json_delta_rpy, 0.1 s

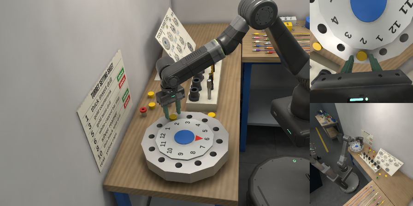R 659 -41 100, 0 0 -100, 95 32 0, 45. Base. Camera 781 919 895, -5 -80 -60, -98 16 -13

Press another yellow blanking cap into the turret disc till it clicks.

{"arm": {"position": {"x": -6.5, "y": -13.2, "z": 8.6}, "rotation": {"roll": 0.0, "pitch": -0.1, "yaw": 1.0}, "grip": 0.47}}
